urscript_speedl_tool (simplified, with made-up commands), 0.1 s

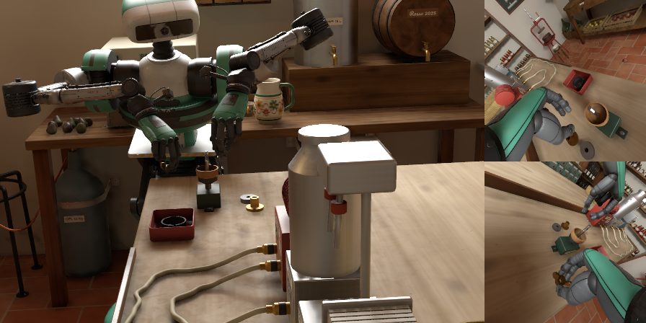R -221 567 1856, 0 100 1, 69 1 -72, 13, tips 16 30 124, 25 59 126, 7 56 125, -10 43 56, -22 42 51. L -63 489 1728, -1 100 0, 39 0 92, 23, tips 15 -28 124, 24 -66 126, 7 -66 125, -10 -39 64, -22 -40 59. Base. Camera 640, -1 29 96, 100 4 0

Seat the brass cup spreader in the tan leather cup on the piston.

right: speedl(in_tool([0.000, 0.000, 0.000, 0.00, 0.00, 0.00]), a=5)
right: rq_move(255)
right: set_thumb([0.000, 0.000, 0.000])
right: set_index([0.000, 0.000, 0.000])
right: set_middle([0.000, 0.000, 0.000])
right: set_ring([0.000, 0.000, 0.000])
right: set_little([0.000, 0.000, 0.000])
left: speedl(in_tool([-0.169, -0.003, 0.169, 0.00, 0.00, 0.00]), a=5)
left: rq_move(179)
left: set_thumb([0.000, 0.000, 0.000])
left: set_index([0.000, 0.000, 0.000])
left: set_middle([0.000, 0.000, 0.000])
left: set_ring([0.000, 0.000, 0.000])
left: set_little([0.000, 0.000, 0.000])
set_base([0.000, 0.000, 0.00])
